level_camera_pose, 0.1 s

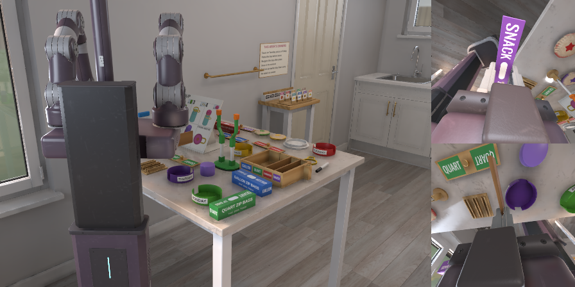R -174 495 1596, -2 100 1, 69 2 -72, 5. L -560 485 1616, 0 100 -1, 51 1 86, 33. Base. Camera 1555, 0 32 95, 100 0 0
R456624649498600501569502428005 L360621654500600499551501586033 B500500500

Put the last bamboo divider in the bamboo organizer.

R468621643500600500569500427000 L360621654500600499551501586030
